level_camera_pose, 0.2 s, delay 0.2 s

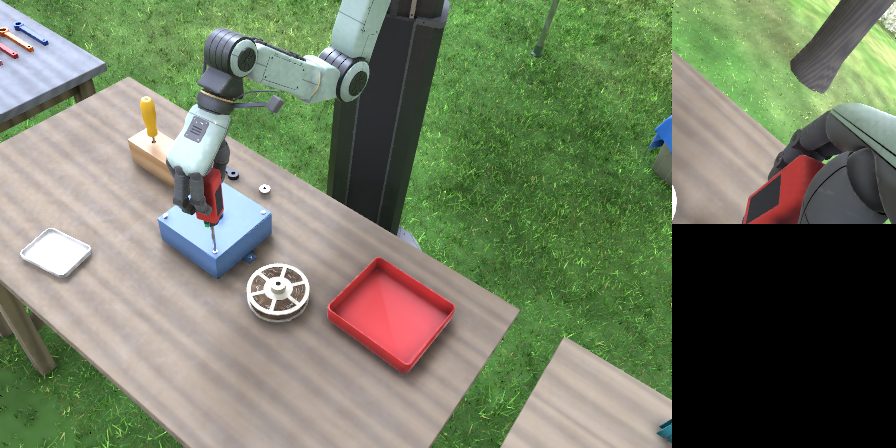R -175 787 767, 3 100 0, -51 2 -86, 34, tips 10 28 147, 32 78 149, 10 84 149, -14 53 67. Camera 1021, 6 74 67, 100 -7 0
R456697442503600500449502414034t500500500i500500500m500500500r500500500

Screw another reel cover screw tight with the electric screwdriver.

R456696442503600501448502415019t513542485i496482494m497479493r501499500
